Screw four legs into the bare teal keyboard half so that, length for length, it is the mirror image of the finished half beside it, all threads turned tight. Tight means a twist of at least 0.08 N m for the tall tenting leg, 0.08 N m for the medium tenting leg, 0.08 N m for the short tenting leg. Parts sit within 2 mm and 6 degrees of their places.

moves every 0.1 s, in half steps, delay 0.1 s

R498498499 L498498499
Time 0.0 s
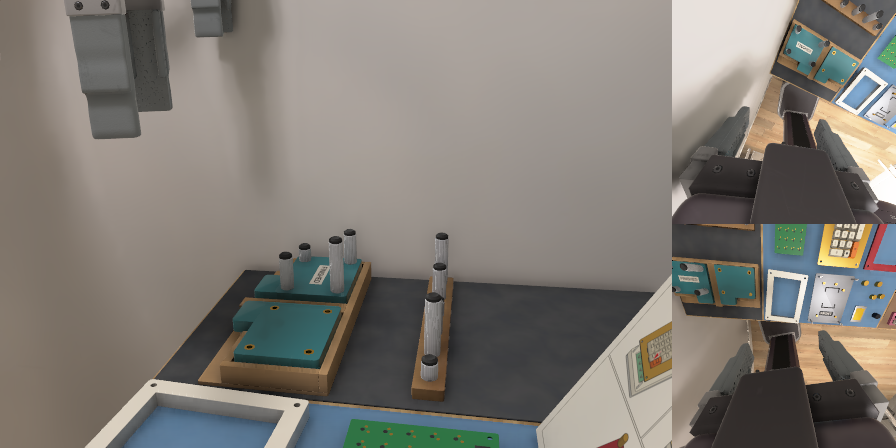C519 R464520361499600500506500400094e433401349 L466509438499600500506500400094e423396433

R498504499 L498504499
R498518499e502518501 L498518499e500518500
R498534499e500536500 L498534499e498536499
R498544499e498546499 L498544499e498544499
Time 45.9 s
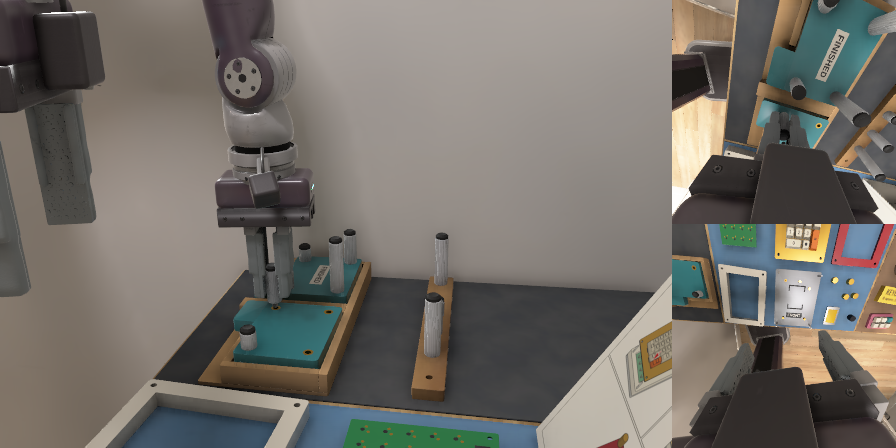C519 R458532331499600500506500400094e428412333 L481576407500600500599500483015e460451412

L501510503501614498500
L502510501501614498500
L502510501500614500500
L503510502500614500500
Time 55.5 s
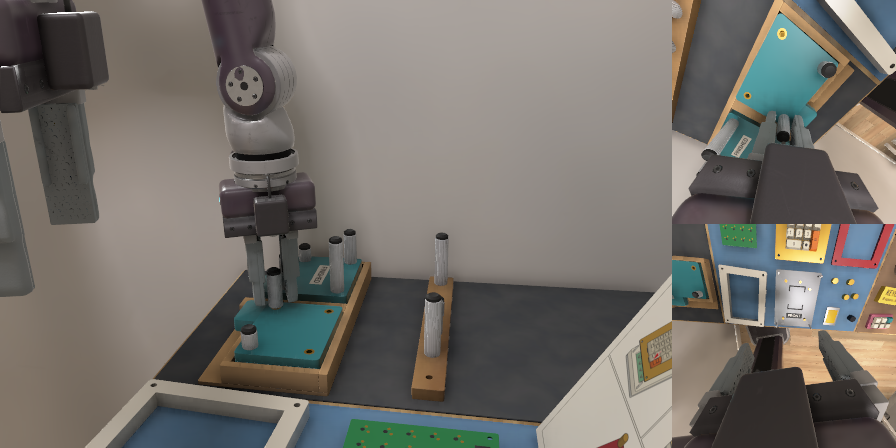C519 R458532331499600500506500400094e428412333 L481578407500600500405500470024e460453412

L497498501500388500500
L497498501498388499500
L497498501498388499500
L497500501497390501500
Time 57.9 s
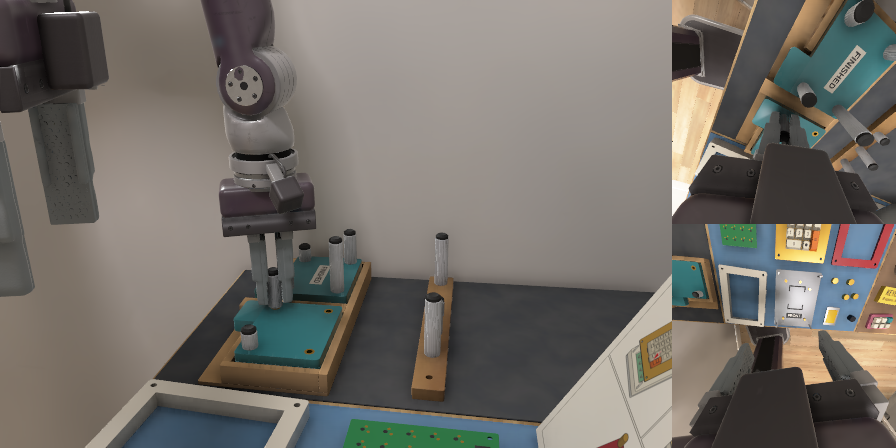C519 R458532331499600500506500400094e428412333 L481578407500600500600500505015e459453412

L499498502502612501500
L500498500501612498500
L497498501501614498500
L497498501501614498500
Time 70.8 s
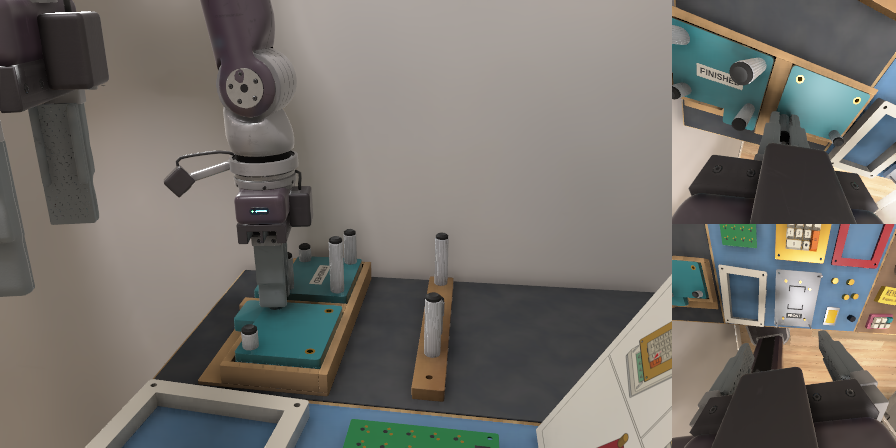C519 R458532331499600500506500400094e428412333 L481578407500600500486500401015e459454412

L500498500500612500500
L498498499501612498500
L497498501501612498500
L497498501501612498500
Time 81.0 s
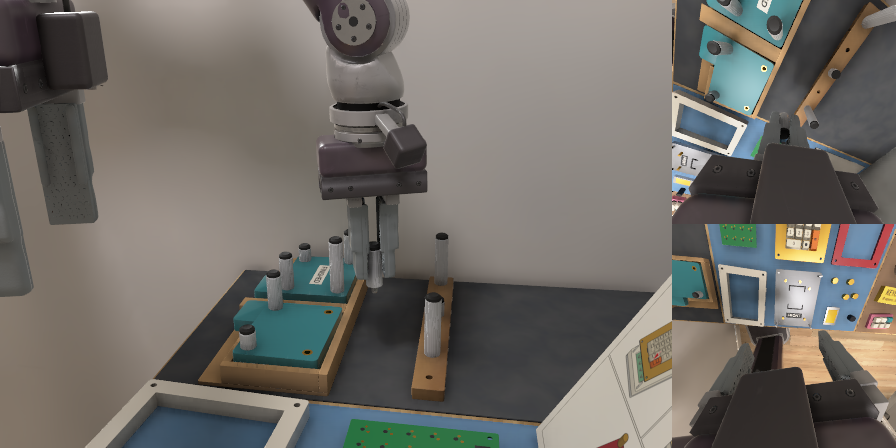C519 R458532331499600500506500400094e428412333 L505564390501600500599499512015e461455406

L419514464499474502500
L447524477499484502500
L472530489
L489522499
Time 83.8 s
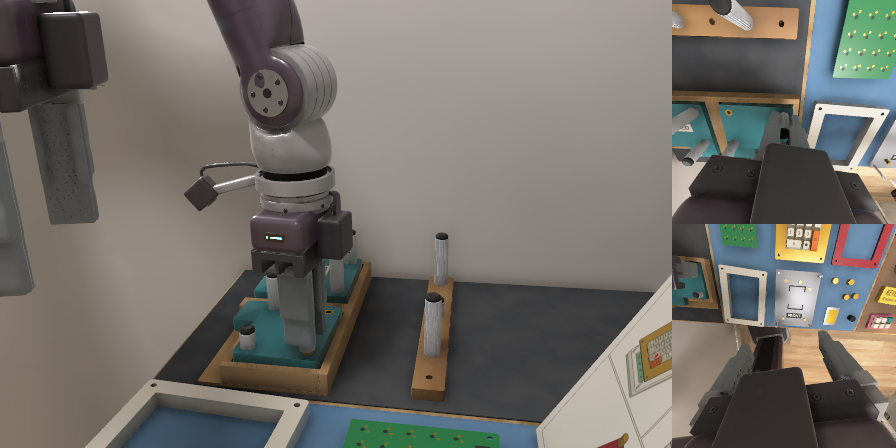C519 R458532331499600500506500400094e428412333 L491577383500600500456500410015e458459398

L497502501503614499500
L497502501503614499500
L497502501501614498500
L497502501501614498500
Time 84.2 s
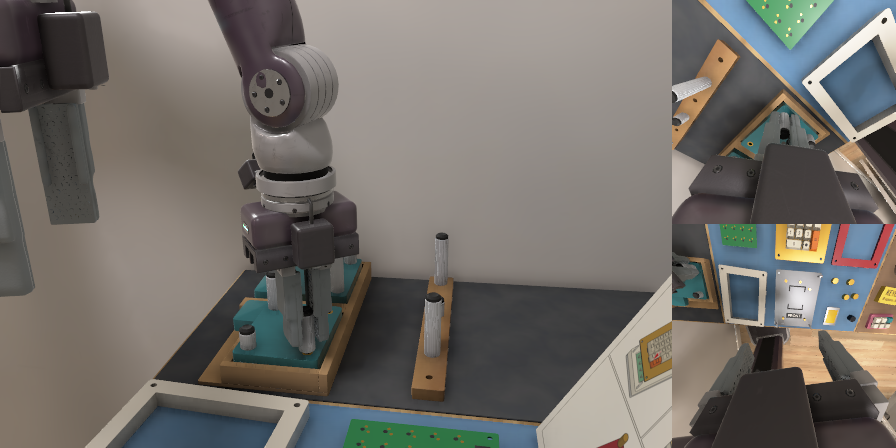C519 R458532331499600500506500400094e428412333 L491577383500600500404500473015e458459398

L497502501503612499500
L497502501503612499500
L497502501501614498500
L497502501501614498500
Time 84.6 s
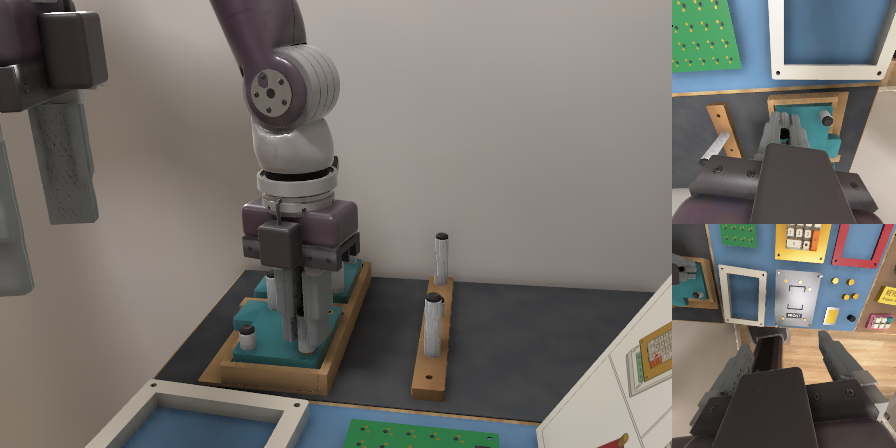C519 R458532331499600500506500400094e428412333 L491577383499600500415500552015e458459398

L496502500501614498500
L496502500501614498500
L496502500501606498500
L496502500501568498500
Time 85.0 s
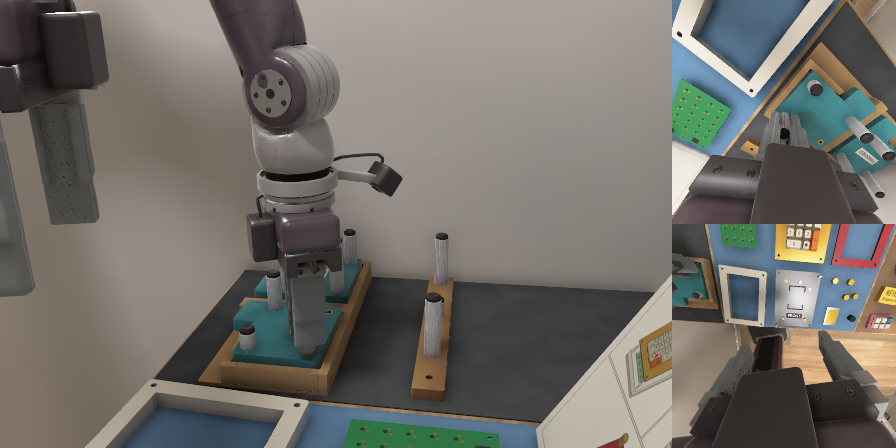C519 R458532331499600500506500400094e428412333 L491577383500600500481500598015e458459398

hold
hold
hold
L497498501
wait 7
L497500501500498500510
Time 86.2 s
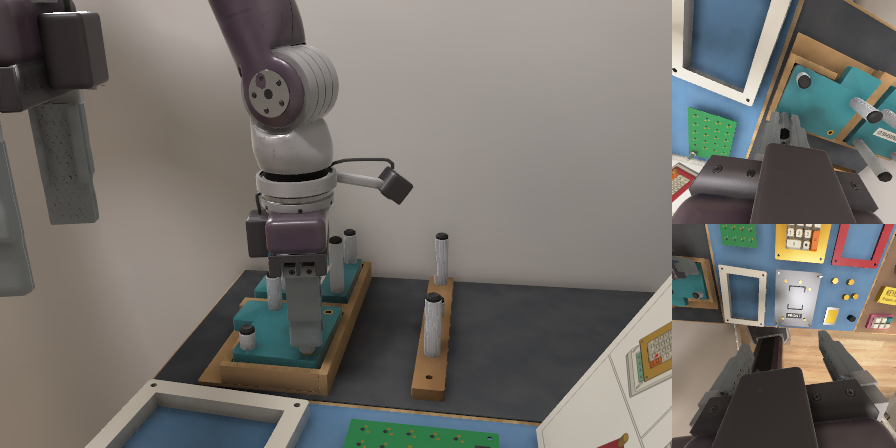C519 R458532331499600500506500400094e428412333 L491577383500600500501500600015e458459398

L495502502500490500509
L497502501500452500500
L499500502498412499500
L499498502498392499500
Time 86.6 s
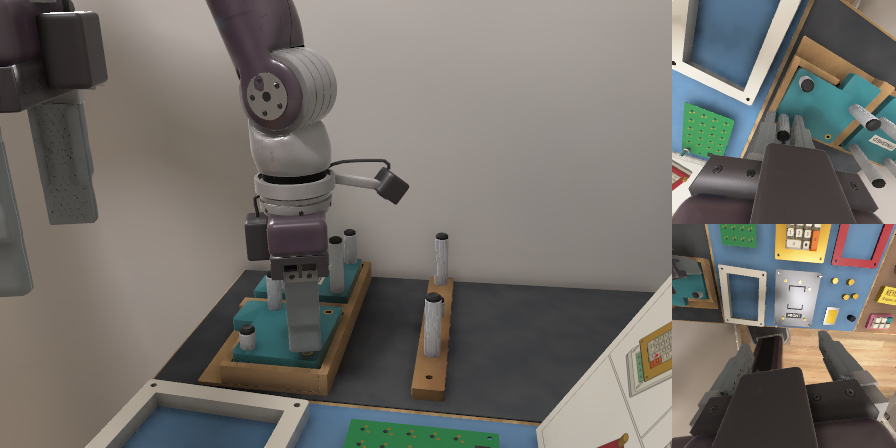C519 R458532331499600500506500400094e428412333 L490577383500600500486500599025e458459398

L497498501500388500500
L497498501499388502500
L497498501498388499500
L499498502498388499500
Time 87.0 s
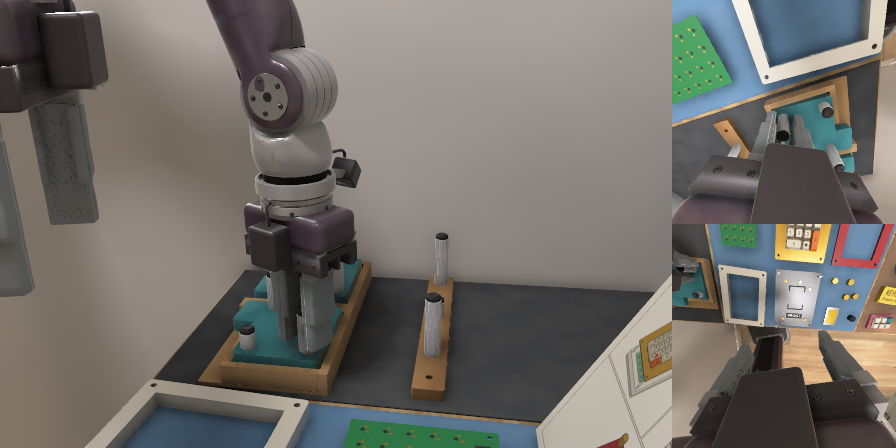C519 R458532331499600500506500400094e428412333 L490577383500600500418500557024e458459398

L499498502500388500500
L499498502500390500500
L497498501498388499500
L497498501498388499500
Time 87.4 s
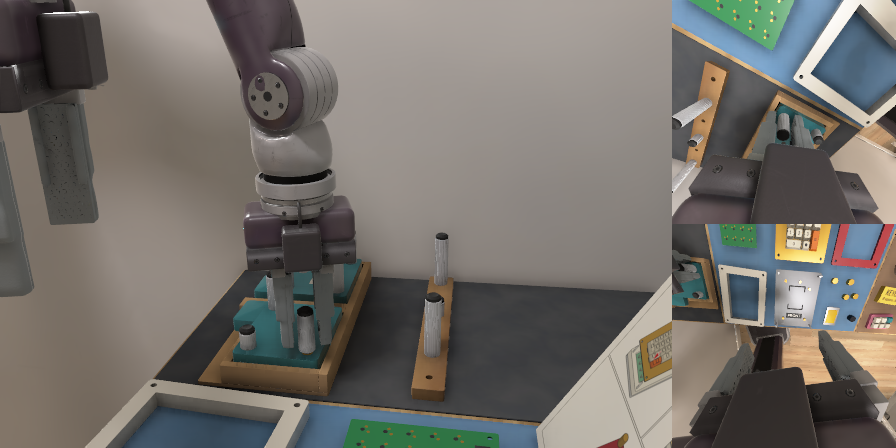C519 R458532331499600500506500400094e428412333 L491577383500600501402500479024e458459398

L497498501497388501500
L499498502497388501500
L499498502500388500500
L499498502500388500500
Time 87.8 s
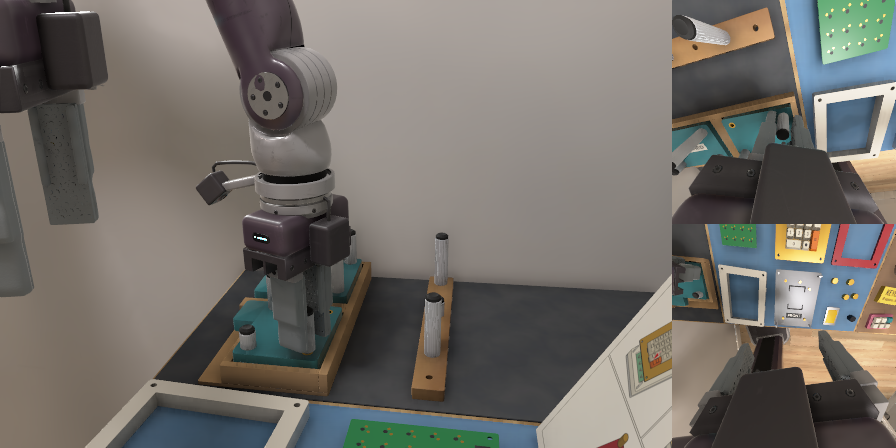C519 R458532331499600500506500400094e428412333 L491577383500600500450500413024e457459398

L497498501498390499500
L497498501498388499500
L497500501498388499500
L499500502498388499500
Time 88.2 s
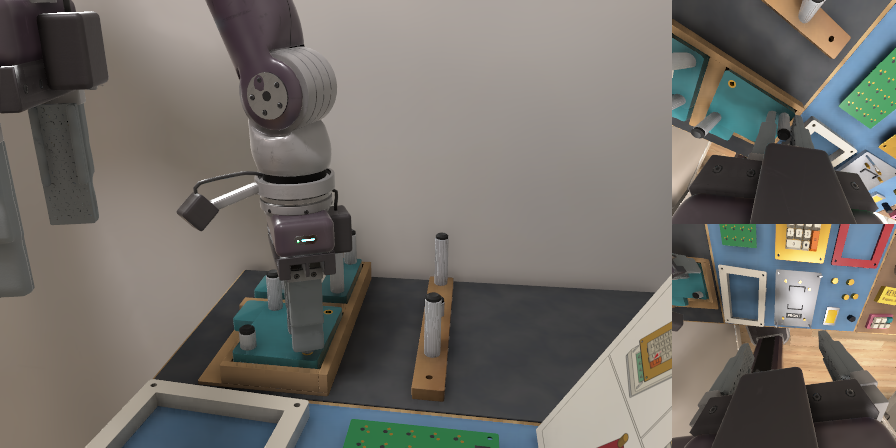C519 R458532331499600500506500400094e428412333 L490577383500600500530500405024e457459398

L499498502497388501500
L499498502497388501500
L497498501500388500500
L497498501500388500500
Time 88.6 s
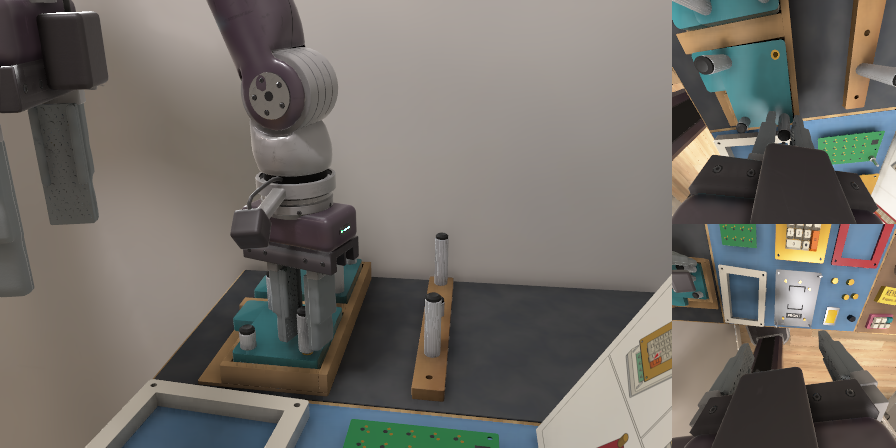C519 R458532331499600500506500400094e428412333 L491577383500600500591500458024e457459398

L497498501498388499500
L499498502498390499500
L499498502500396500476
L499498502500432500500
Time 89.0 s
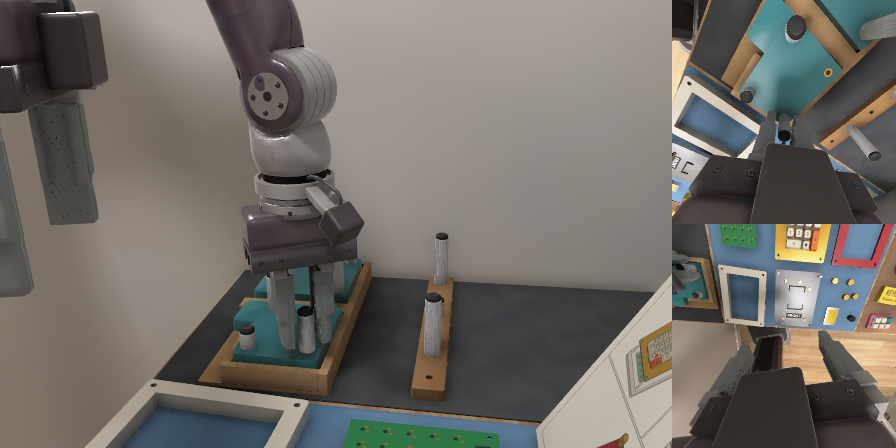C519 R458532331499600500506500400094e428412333 L490577383500600500592500538024e457459398

L497498501500480500500
L497498501501540498500
L497498501501588498500
L497500501500610500500
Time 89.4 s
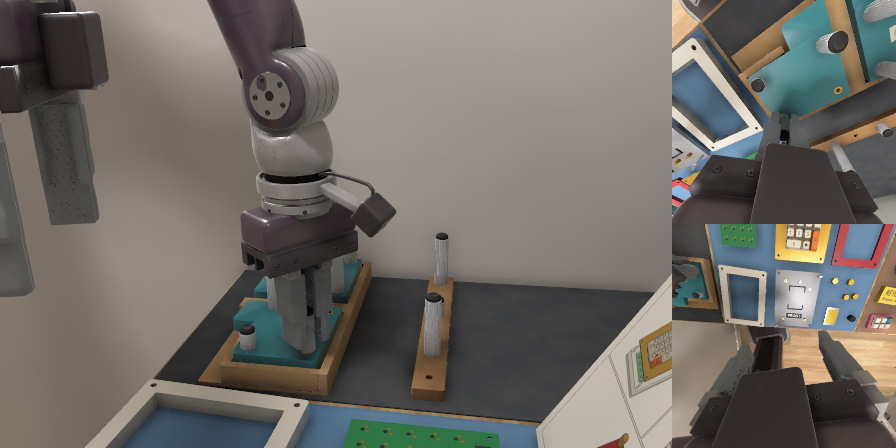C519 R458532331499600500506500400094e428412333 L491577383500600500584500554015e457459398

L497500501500612500500
L497498501501612498500
L497498501501612498500
L497500501501612498500
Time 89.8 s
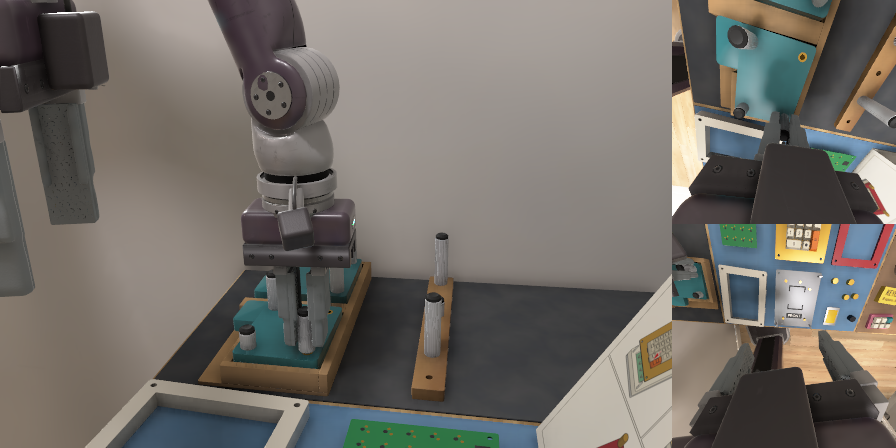C519 R458532331499600500506500400094e428412333 L491577383500600500597500475015e457459398

L497500501501614498500
L497500501501614498500
L497500501501612498500
L497500501501612498500
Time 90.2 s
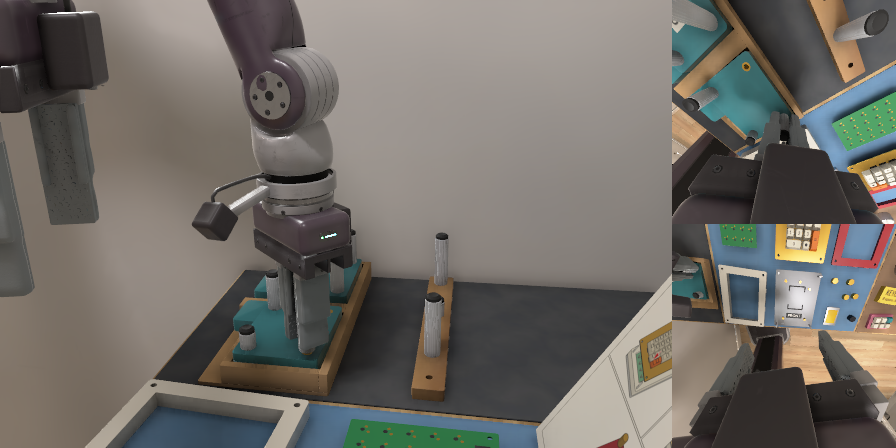C519 R458532331499600500506500400094e428412333 L491577383500600500546500411015e457459398

L497500501501612498500
L496500503500612500500
L496500503502614501500
L496500503501614498500
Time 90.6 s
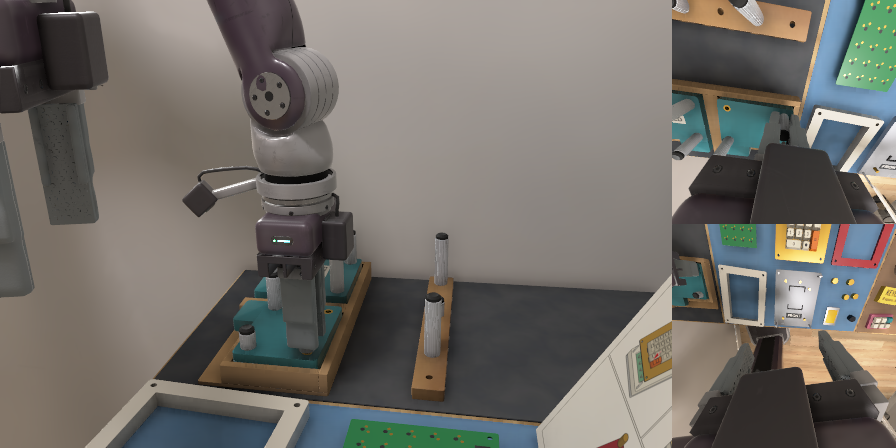C519 R458532331499600500506500400094e428412333 L491577383500600500466500406015e457459398

L496498503501612498500
L496498503501612498500
L496498503503612499500
L496500503503612499500
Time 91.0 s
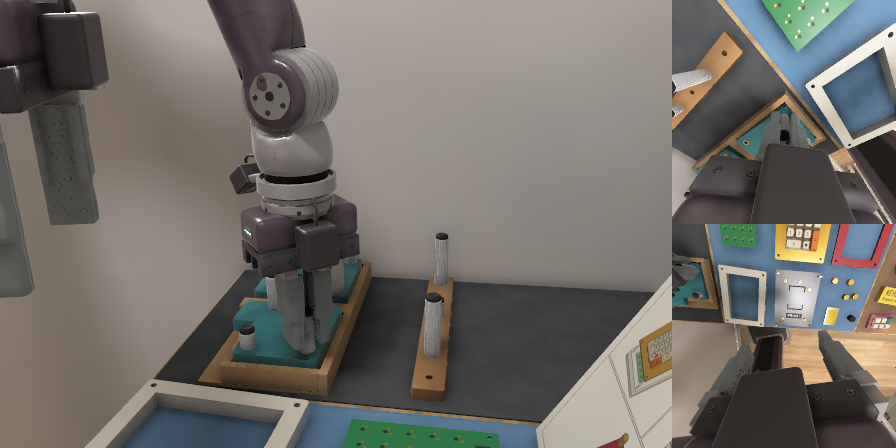C519 R458532331499600500506500400094e428412333 L491577383500600500407500463015e457459398

L497500501501612498500
L497500501501614498500
L497500501501612498500
L497500501501612498500
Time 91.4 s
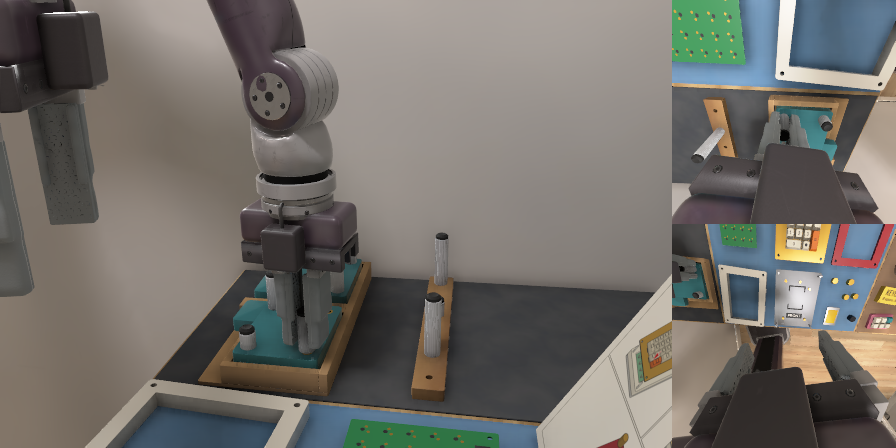C519 R458532331499600500506500400094e428412333 L491577383500600500410500544015e457459398

L497500501501612498500
L499500502501614498500
L499500502501606498500
L497498501501566498500
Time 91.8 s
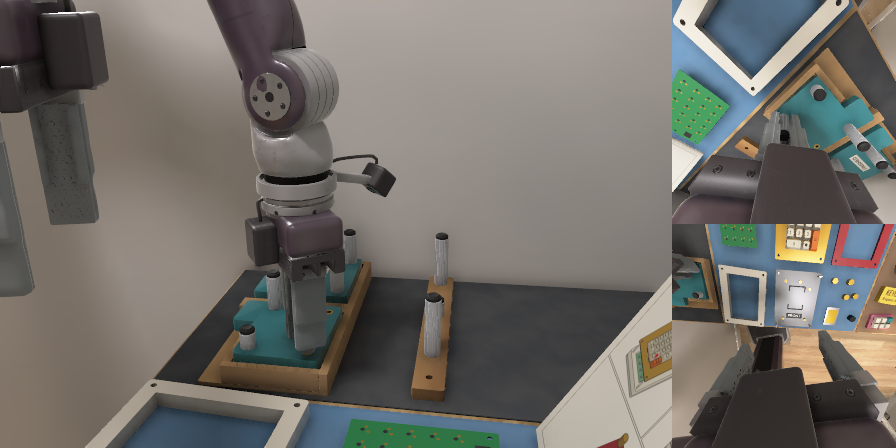C519 R458532331499600500506500400094e428412333 L491577383500600500472500596015e458459398

hold
L497498501500504500500
hold
hold
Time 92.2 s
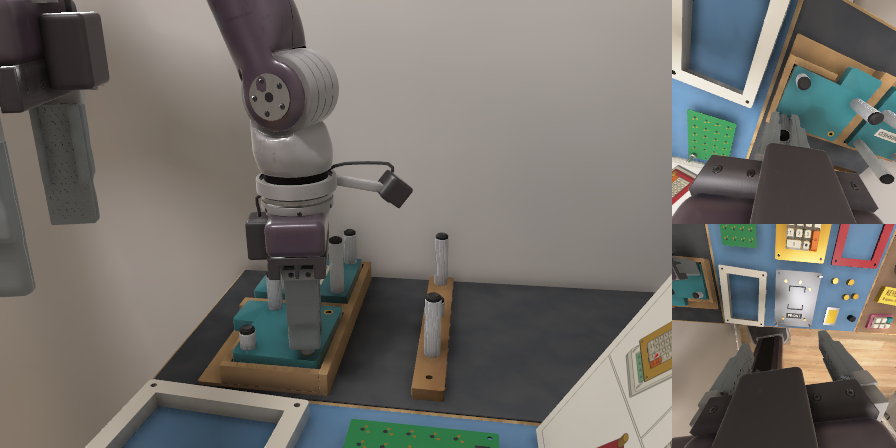C519 R458532331499600500506500400094e428412333 L491577383500600500502500600015e457459398

L497498501500496500510
L497498501500488500509
L499498502498450499500
L499498502498412499500
L499498502500392500500
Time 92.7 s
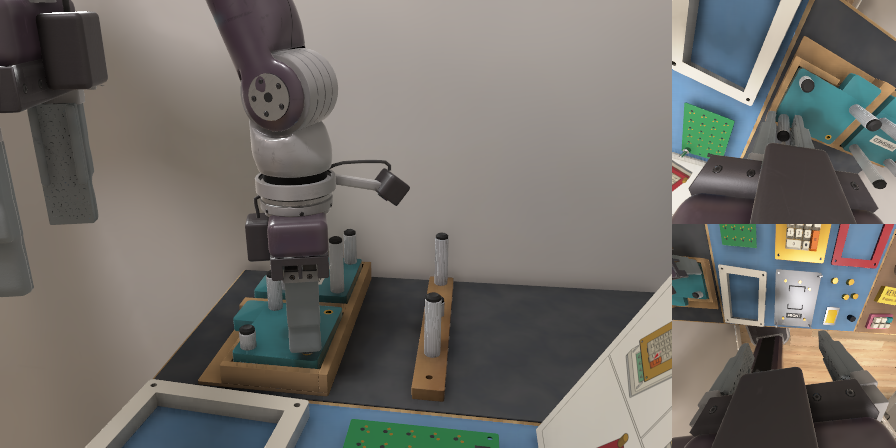C519 R458532331499600500506500400094e428412333 L490577383500600500486500599024e457459398

L499498502500388500500
L499498502500388500500
L497498501498388499500
L497500501498388499500
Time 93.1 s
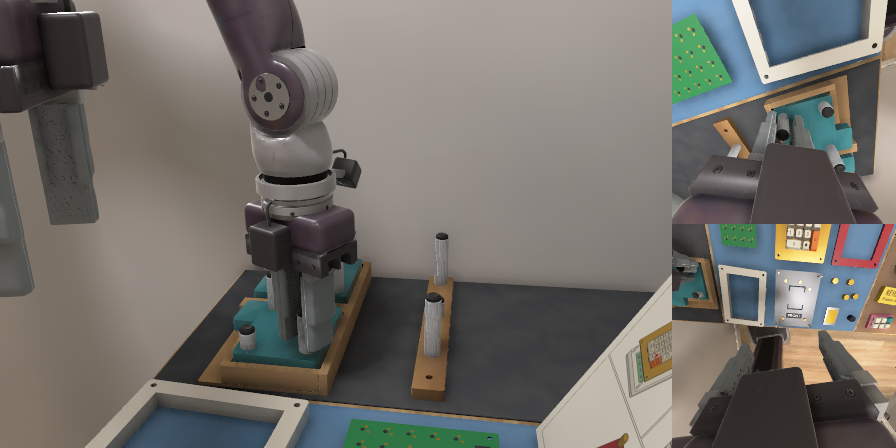C519 R458532331499600500506500400094e428412333 L491577383500600500418500558024e457459398

L497500501500388500500
L499498502500388500500
L499498502498388499500
L497498501497388501500
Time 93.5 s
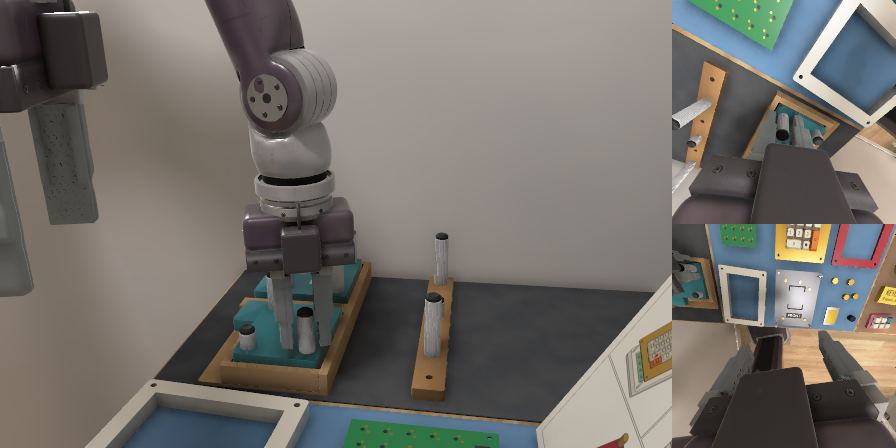C519 R458532331499600500506500400094e428412333 L491577383500600500402500478024e457459398

L497498501497390501500
L499498502500388500500
L499498502500388500500
L497498501498388499500
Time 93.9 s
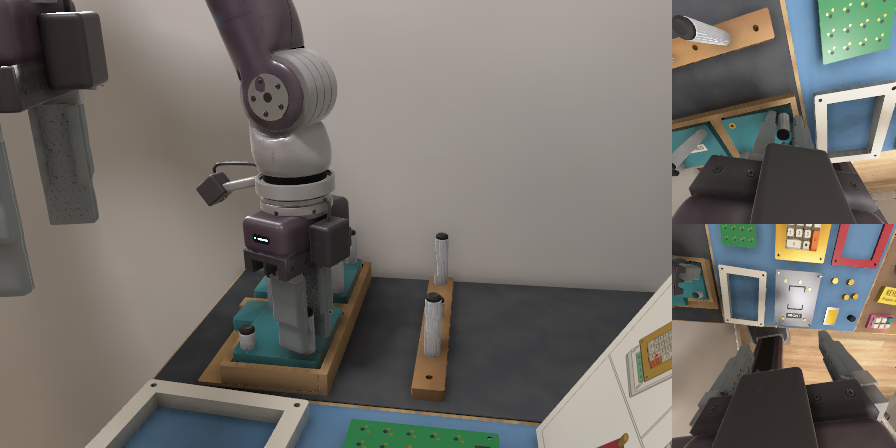C519 R458532331499600500506500400094e428412333 L491577383500600500450500413024e457459398

L497498501498388499500
L497498501497388501500
L499498502497388501500
L499498502500390500500
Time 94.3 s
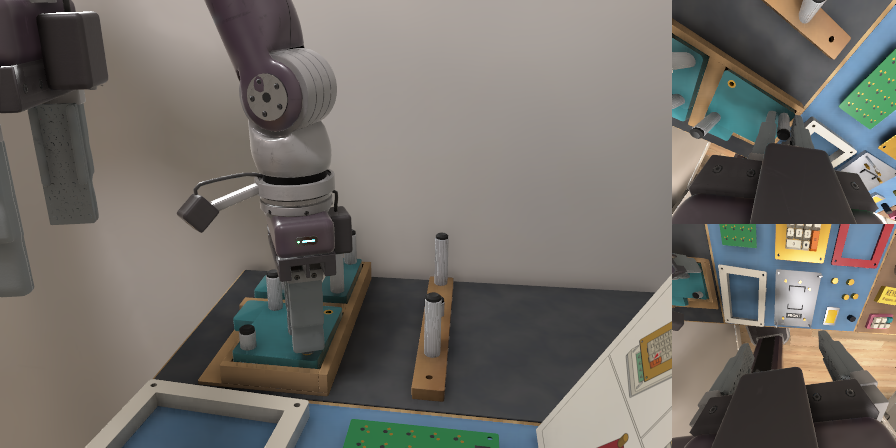C519 R458532331499600500506500400094e428412333 L490577383500600500530500405024e457459398

L497498501500390500500
L497500501498388499500
L497500501498388499500
L499498502498388499500
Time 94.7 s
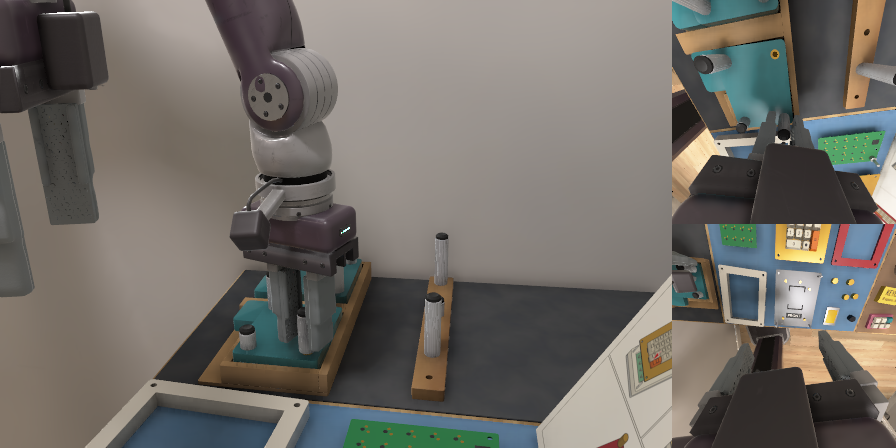C519 R458532331499600500506500400094e428412333 L491577383500600500591500458024e457460398

L499498502500388500500
L497498501500388500500
L497498501498396499476
L497498501498432499500
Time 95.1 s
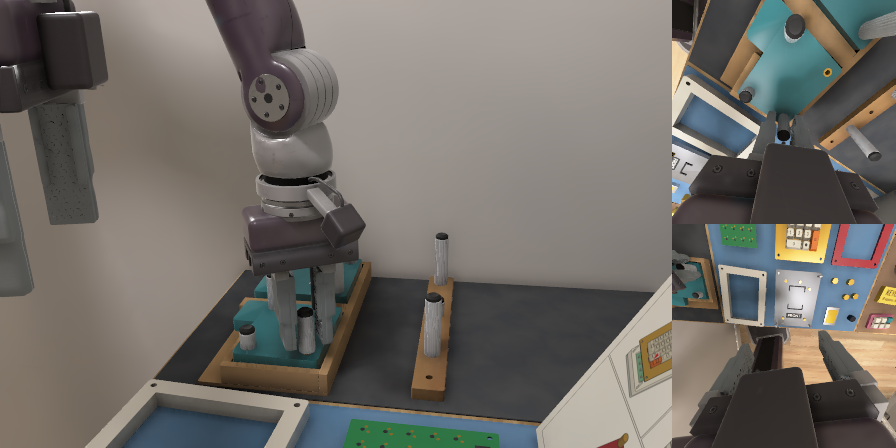C519 R458532331499600500506500400094e428412333 L491577383500600501592500539024e457460398

L497498501500480500500
L497498501500540500500
L496498503500588500500
L496498503501610498500
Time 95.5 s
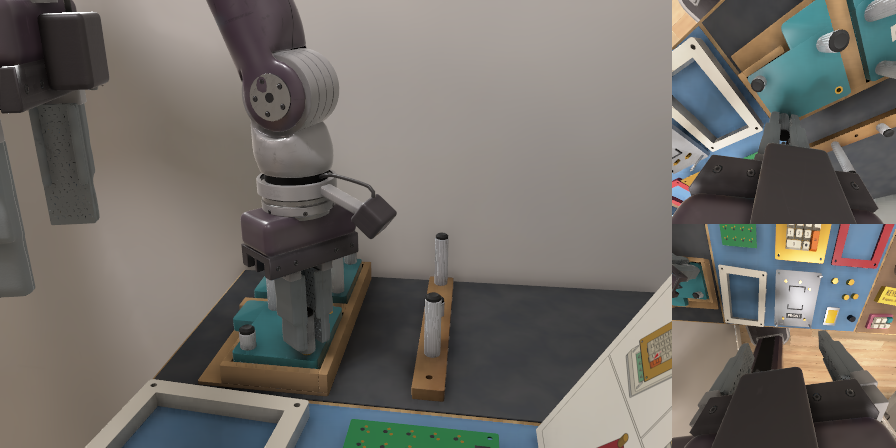C519 R458532331499600500506500400094e428412333 L491577383500600500584500554015e457460398

L496498503501612498500
L497498501502612501500
L497498501502612501500
L497498501501614498500
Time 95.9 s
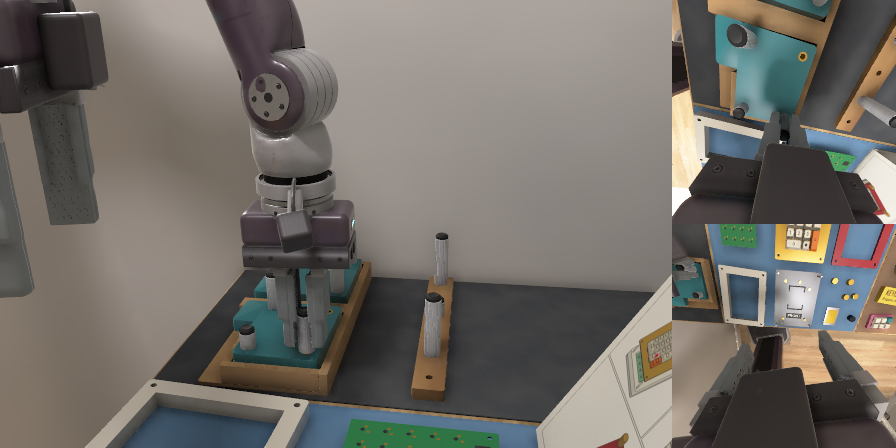C519 R458532331499600500506500400094e428412333 L491577383500600500597500476015e457460398

L497498501501614498500
L497498501500612500500
L497498501500612500500
L497498501501612498500
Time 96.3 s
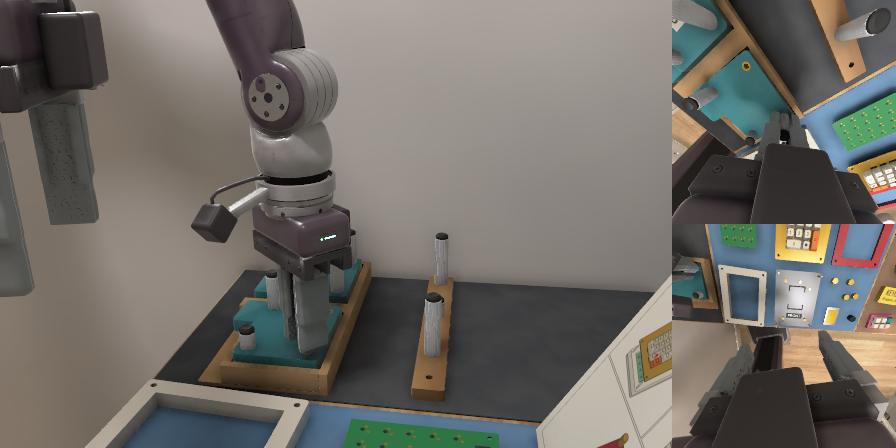C519 R458532331499600500506500400094e428412333 L491577383500600500547500412015e457460398

L497498501501614498500
L497498501501612498500
L497498501500612500500
L497498501500614500500
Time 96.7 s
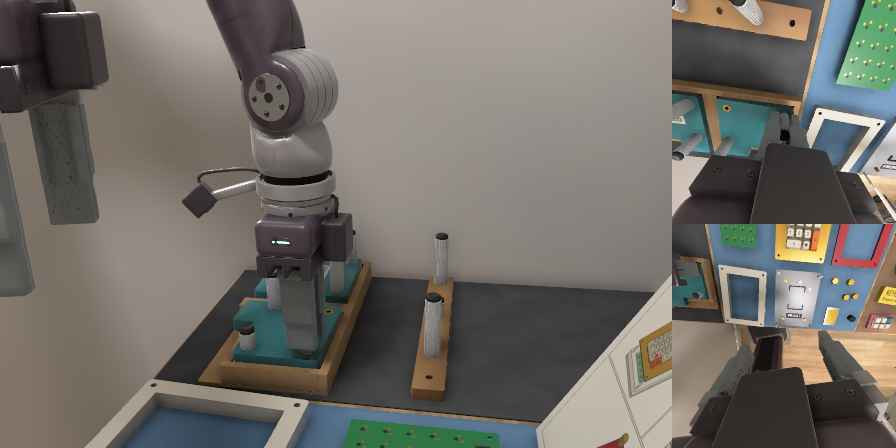C519 R458532331499600500506500400094e428412333 L491577383500600500466500406015e457460398

L497498501501614498500
L497498501501612498500
L497498501501612498500
L497498501500612500500
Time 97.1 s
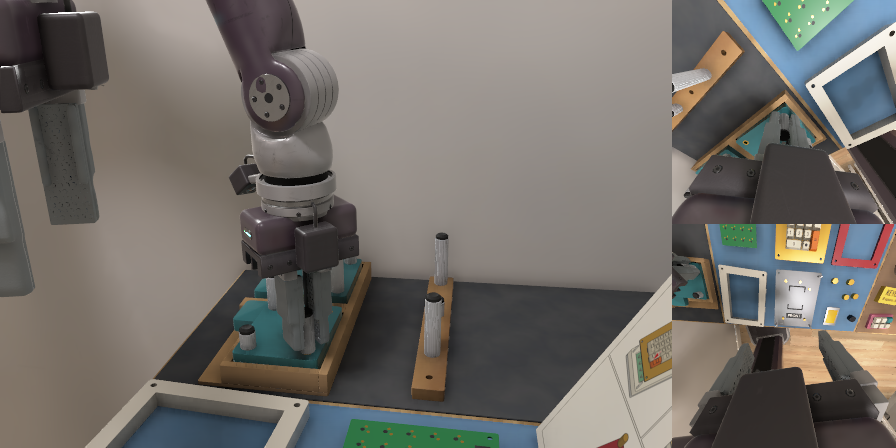C519 R458532331499600500506500400094e428412333 L491578383500600500407500462015e457460398

L497498501500614500500
L497498501501614498500
L497498501501612498500
L497498501501612498500
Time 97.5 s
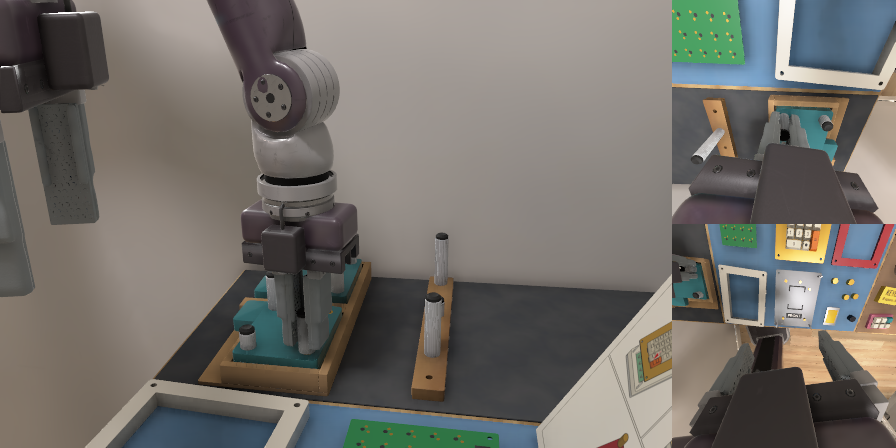C519 R458532331499600500506500400094e428412333 L491578383500600500410500544015e457460398

L497498501500612500500
L497498501500614500500
L497498501501606498500
L497498501501566498500
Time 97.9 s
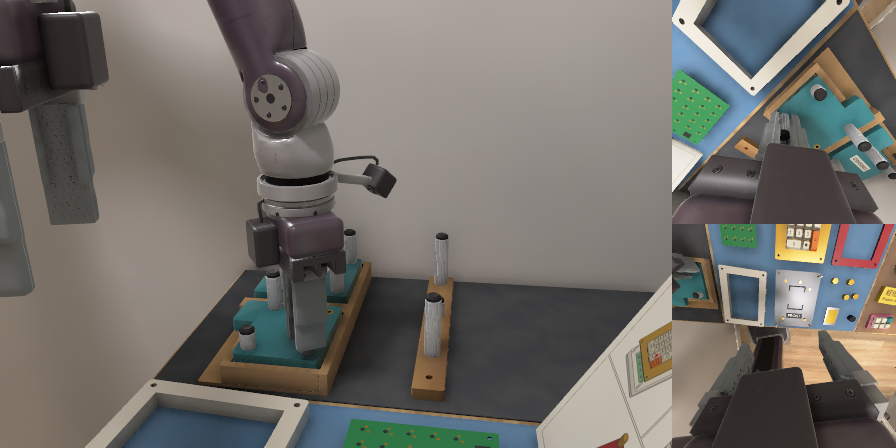C519 R458532331499600500506500400094e428412333 L491578383499600500472500596015e457460398

L497498501500524500500
hold
hold
L497498501500496500510
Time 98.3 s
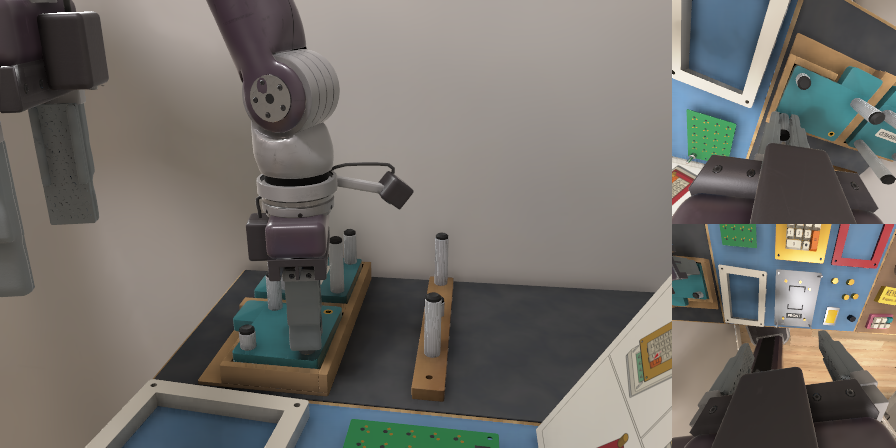C519 R458532331499600500506500400094e428412333 L491578383500600500502500600015e457460398

L497498501498488499509
L497498501498450499500
L499498502500412500500
L499498502500392500500
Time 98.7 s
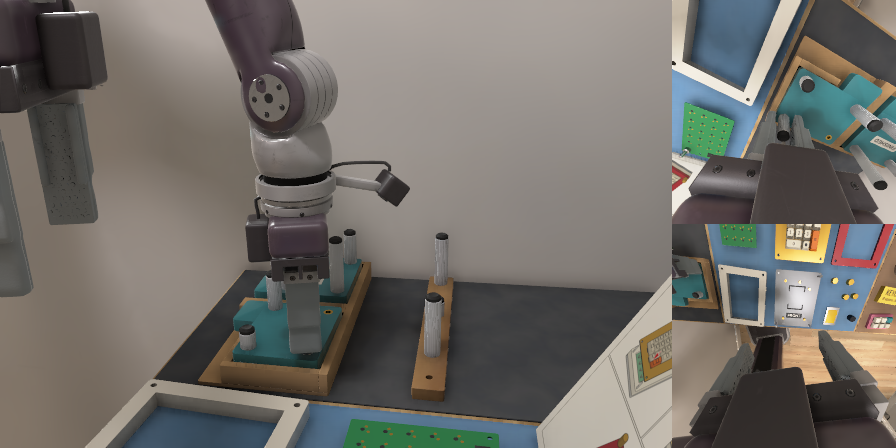C519 R458532331499600500506500400094e428412333 L490578383500600500485500599024e457460398

L499498502500388500500
L497498501500388500500
L497498501498388499500
L497500501498388499500
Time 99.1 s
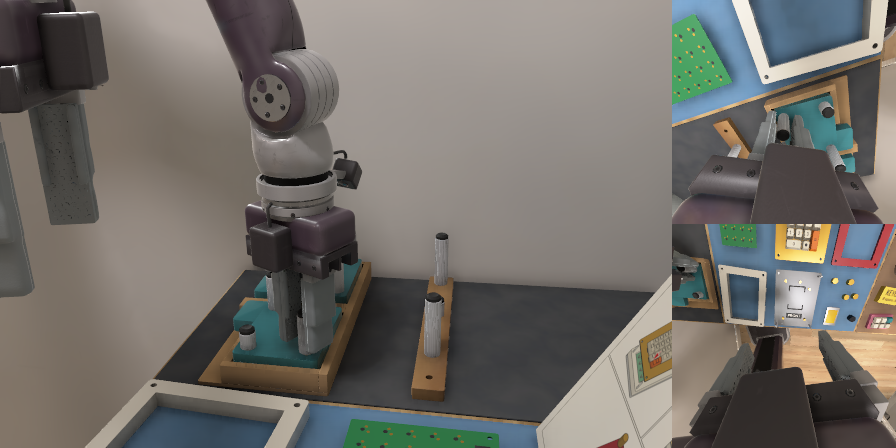C519 R458532331499600500506500400094e428412333 L491578383500600500418500558024e457460398

L499498502500388500500
L499498502500388500500
L499498502498388499500
L497498501498388499500
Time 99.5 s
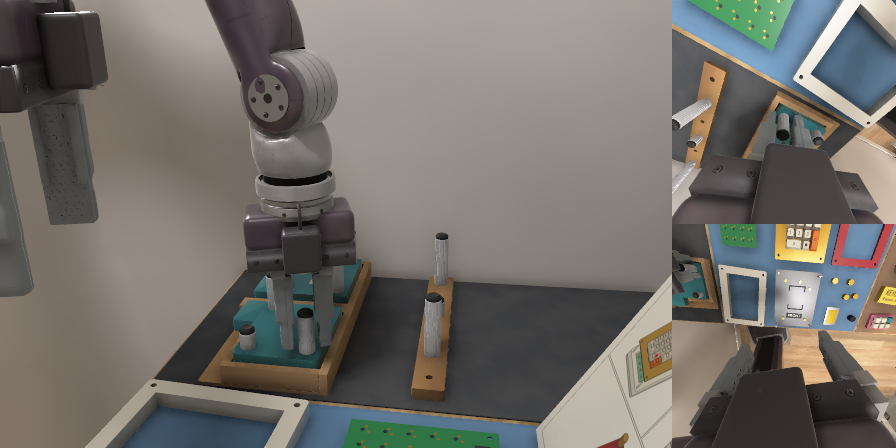C519 R458532331499600500506500400094e428412333 L491578383500600500402500478024e457460398

L497498501499390502500
L499498502499388502500
L499498502498388499500
L497498501498388499500
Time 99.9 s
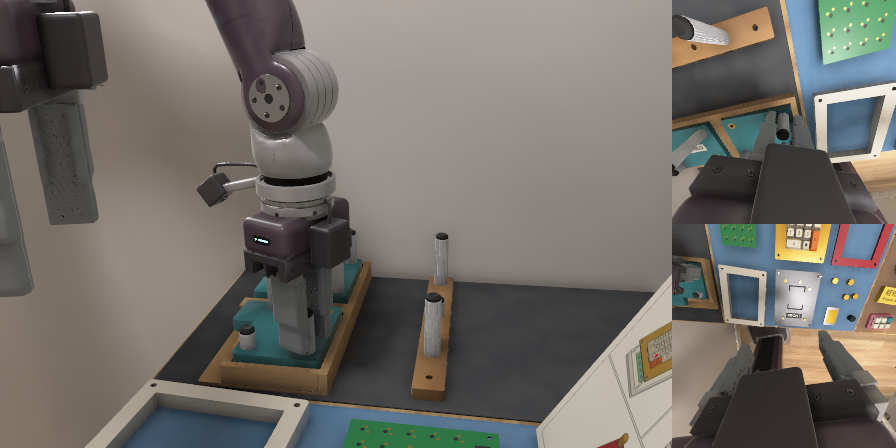C519 R458532331499600500506500400094e428412333 L491578383500600500450500413024e457460398

L497498501498388499500
L499498502500388500500
L499498502500388500500
L497498501498388499500
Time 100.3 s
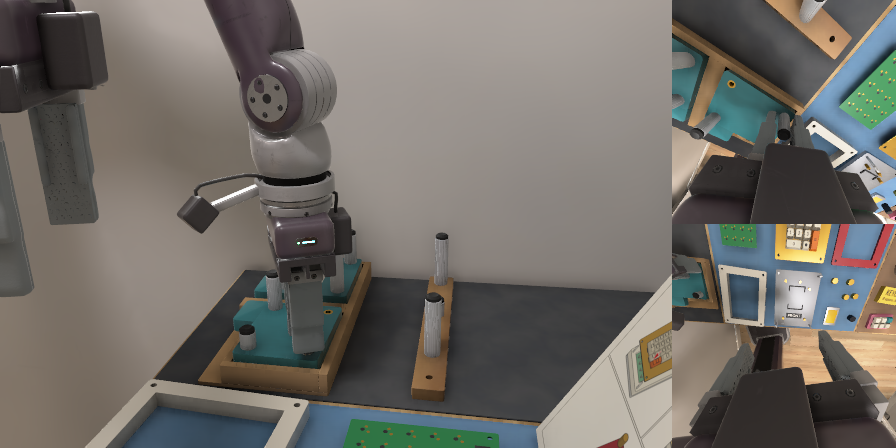C519 R458532331499600500506500400094e428412333 L490578383500600500530500405024e457460398

L497498501498390499500
L499498502498388499500
L499498502498388499500
L497498501498388499500
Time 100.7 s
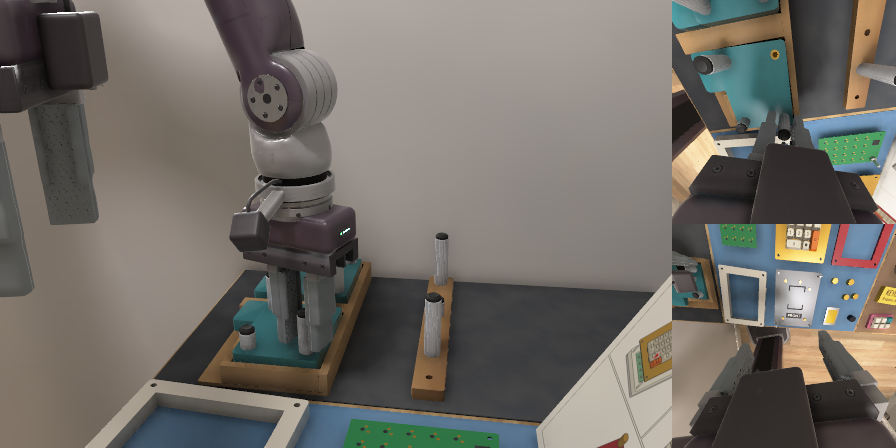C519 R458532331499600500506500400094e428412333 L491578383500600500591500458024e457460398

L497498501498388499500
L499498502498390499500
L499500502499396502476
L497500501499432502500
